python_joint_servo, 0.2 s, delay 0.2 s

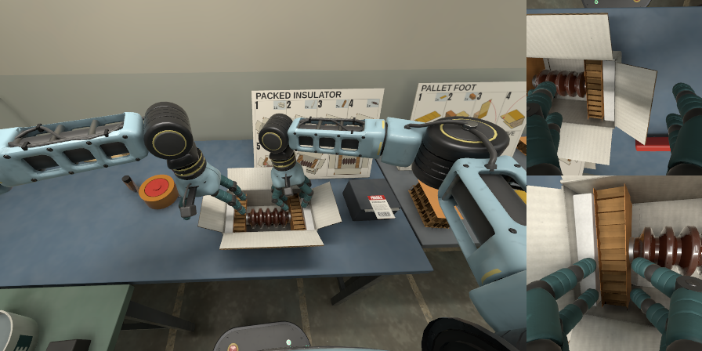R joints 87 26 -100 89 92 -96 -21, 444 -129 909, -21 -24 -95, 7 96 -26, 34, tips 19 -25 131, 19 25 131, -19 25 131, -19 -25 130. L joints 96 41 -95 117 96 -80 -19, 397 79 992, -1 -14 -99, 7 99 -14, 112, tips 18 66 131, 19 -66 131, -19 -66 131, -19 66 131. Torso joints 712. Base. Head -6 50. Camera 131 -8 1408, 64 -7 -77, -10 -99 0
right.servo_j([1.521, 0.448, -1.753, 1.546, 1.607, -1.677, -0.371])
right.gripper.move(0.034)
right.move_thumb(0.019, -0.025, 0.131)
right.move_index(0.019, 0.025, 0.131)
right.move_middle(-0.019, 0.025, 0.131)
right.move_ring(-0.019, -0.025, 0.130)
left.servo_j([1.682, 0.723, -1.653, 2.049, 1.683, -1.392, -0.323])
left.gripper.move(0.112)
left.move_thumb(0.018, 0.066, 0.131)
left.move_index(0.019, -0.066, 0.131)
left.move_middle(-0.019, -0.066, 0.131)
left.move_ring(-0.019, 0.066, 0.131)
torso.move(0.712)
base.move(0.000, 0.000, 0.000)
head.move(-0.105, 0.871)

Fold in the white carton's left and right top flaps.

right.servo_j([1.621, 0.532, -1.686, 1.640, 1.698, -1.714, -0.373])
right.gripper.move(0.016)
right.move_thumb(0.019, -0.018, 0.131)
right.move_index(0.019, 0.019, 0.131)
right.move_middle(-0.019, 0.019, 0.131)
right.move_ring(-0.019, -0.019, 0.131)
